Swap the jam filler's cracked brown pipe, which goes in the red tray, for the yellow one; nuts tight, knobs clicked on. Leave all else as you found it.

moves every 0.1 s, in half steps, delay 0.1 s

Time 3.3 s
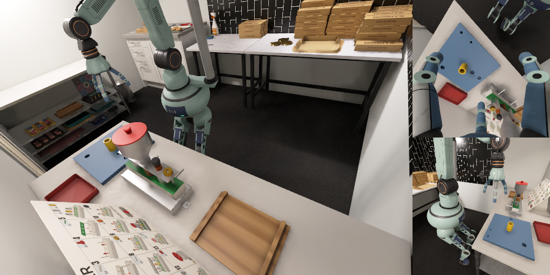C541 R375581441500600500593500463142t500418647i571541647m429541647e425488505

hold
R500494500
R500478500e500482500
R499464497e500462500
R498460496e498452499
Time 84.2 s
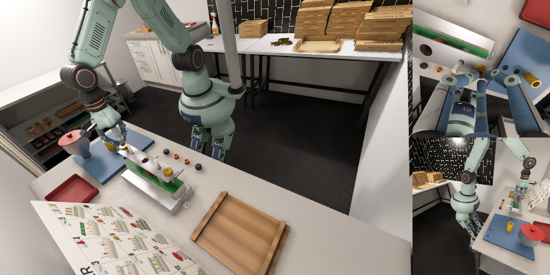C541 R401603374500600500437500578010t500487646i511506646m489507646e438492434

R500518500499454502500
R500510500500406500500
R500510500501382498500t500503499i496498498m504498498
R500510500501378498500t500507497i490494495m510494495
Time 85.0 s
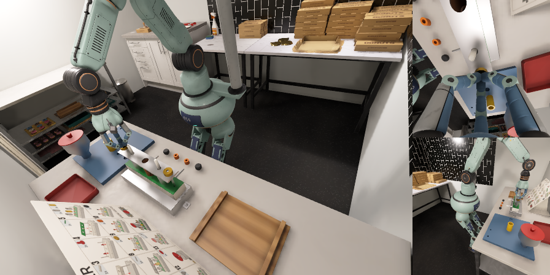C541 R401606374500600500403500475000t500492643i506503643m494503643e438492433

R499504502502378501500t500495503
R499506502502380501500t500495503i504502502
R500506500501376498500t500495503i505501502m496503502
R502508501501378498500m496504502
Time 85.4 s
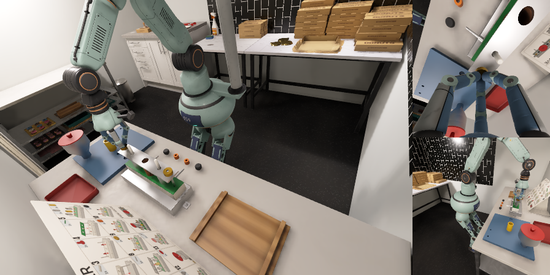C541 R401605374500600500459500409003t500490645i508506645m491504645e438492434

R502508501500376500500t500494503i505501503m496504503
R502508501500378500500i505501503m496505503
R499508502500378500500t500493503i506501503
R499508502502376501500t500493503i507502503m496506503
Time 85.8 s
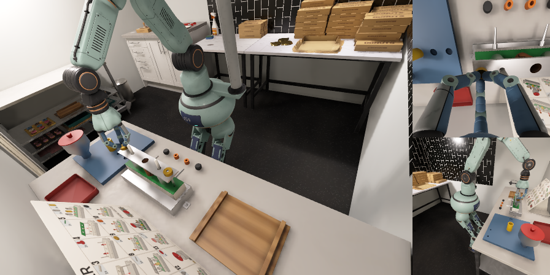C541 R401605374500600499545500411005t500490645i509506646m490504646e438492434

R501508503502378501500t500493503m496506503
R502508501501378498500t500493503i507501503m496506503
R501510503501376498500t500493503i507502503
R499510502500378500500i507502503m496506503
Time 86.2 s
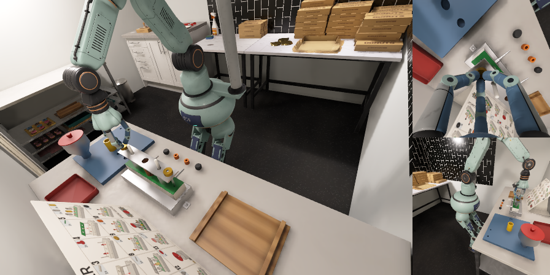C541 R401605374500600500598500481008t500488646i510506646m489505646e438492434

R499510502500376500500m496507503
R499508502503386499500
R501496503503430499500t500493503
R502486501500472500500i507503503
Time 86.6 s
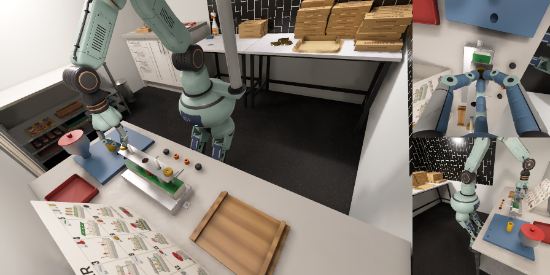C541 R401605374500600500578500563009t500487647i511506647m489506647e438492434

R500488500t500501500i502501500m498503501
R500494500500498500500t500505498i496499498m502497498
Rm503495498
Rt500503498i496499498
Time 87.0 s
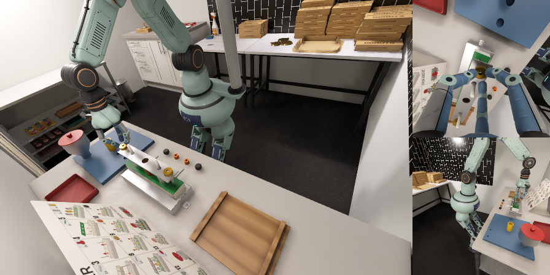C541 R401603374500600500570500572018t500484648i516508648m486511649e439491435

R500498500500504500500
R500490500500528500500
R499478497500556500500i499500500
R499474497500568500500
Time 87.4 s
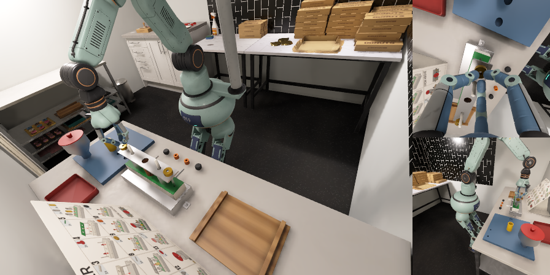C541 R401602374500600500575500566011t500487646i512507646m489507647e439491435

R500476500500570500500t500494500i505503500m495503499
R500486500500570500500t500488500i510506500m490506499
R500496500500568500500
R500500500500570500500t500494500
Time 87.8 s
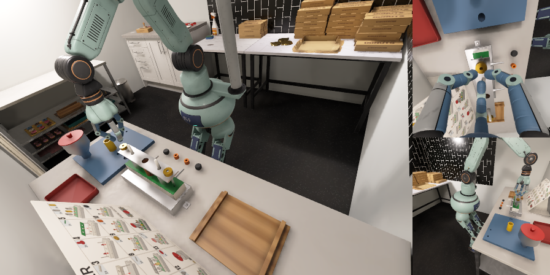C541 R401597374500600500598500520020t500481646i515509646m485509646e440490437

R500500500500568500500
R500500500500568500500
R500500500500570500500
R500500500500570500500
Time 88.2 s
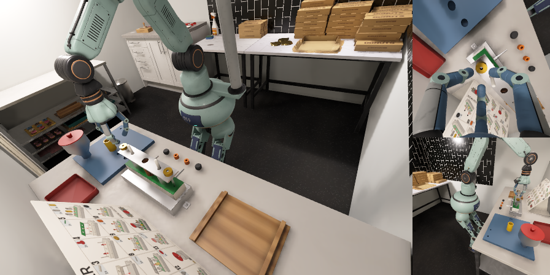C541 R401597374500600500595500468033t500475646i521512647m479513646e440490437

R500502500500568500500
R500510500501570498500
R500518500501570498500
R500524500500568500500
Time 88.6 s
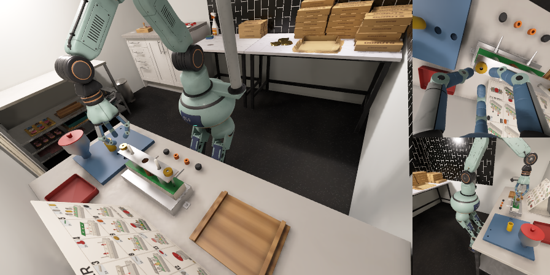C541 R401598374500600500565500424034t500475646i521513647m479513646e440490437

R500528500500564500500
R500530500500540500500
R500530500
R500526500499502502500
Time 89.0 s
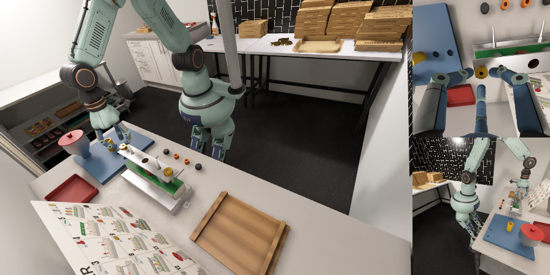C541 R401604374500600500528500404034t500475646i521513647m479513646e438492434

R500518500t500504500i496497500m503498500
R500510500500500500500
Rt500504500i496497500
R500500500i496498500m503498500
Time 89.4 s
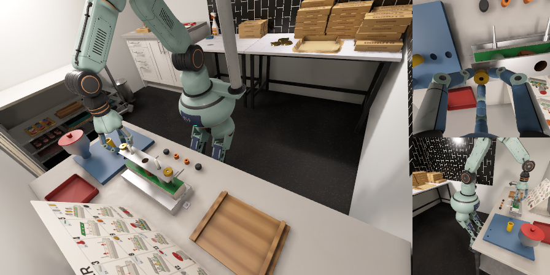C541 R401608374500600500527500404028t500478646i519511647m480512646e437493433

Rt500499500i499500500m503498500
Rt500501500i498499499m500499500
Rt500506497i492496496m506497497
Rt500511496i488493494m511494495
Ri488493494m511494495
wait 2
R500498500500464500500
R500498500500426500500
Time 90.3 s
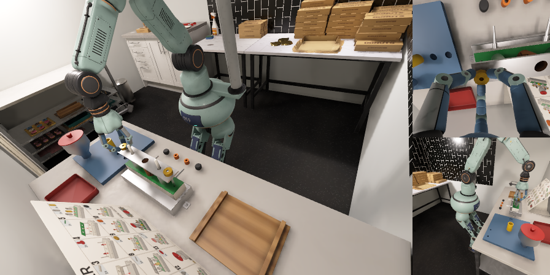C541 R401608374500600500527500404024t500480646i517510646m483510646e437493433

R502498501500414500500
R502498501500412500500i488491494m512495494
R502496501500410500500i490492495m512496495
R502496501500412500500t500510496i489491494m514495494
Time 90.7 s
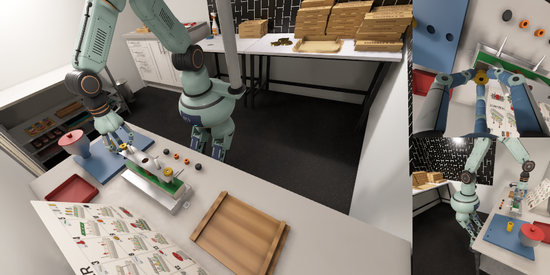C541 R401608374500600500577500436024t500480646i516510646m482509646e437493433

R502496501500412500500t500511495i487490493m515495493
R502496501500418500500t500513494i485489491m517494491
R502496501500448500500
Rm517494492
